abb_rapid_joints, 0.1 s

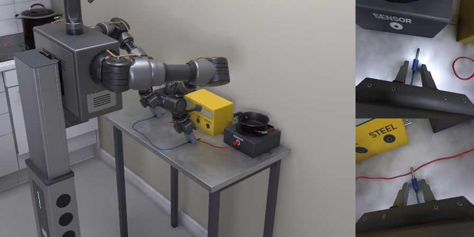R joints 85 18 -122 115 -65 -41 11, 475 -165 18, 39 -4 -92, -8 -100 0, 32. L joints 83 19 -117 109 -61 -39 -8, 501 134 18, 39 -3 -92, -9 -100 0, 32. Torso joints 846. Base. Camera -703 -1604 1063, 54 71 -45, 79 -61 0
T_ROB_R: MoveAbsJ [84.8,17.7,-122.2,114.7,-65.3,-41.1,10.8], vmax, fine, tool0;
T_ROB_R: g_MoveTo 32.2;
T_ROB_L: MoveAbsJ [82.8,18.6,-117.1,109.2,-60.8,-38.9,-8.1], vmax, fine, tool0;
T_ROB_L: g_MoveTo 31.6;
Set_torso [845.9];
Set_base [0.0,0.0,0.0];

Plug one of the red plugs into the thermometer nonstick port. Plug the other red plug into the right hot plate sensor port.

T_ROB_R: MoveAbsJ [84.3,17.8,-122.3,114.5,-65.0,-41.5,10.4], vmax, fine, tool0;
T_ROB_L: MoveAbsJ [82.3,18.6,-117.2,108.8,-60.3,-39.2,-8.7], vmax, fine, tool0;
Set_base [-0.1,0.0,0.0];
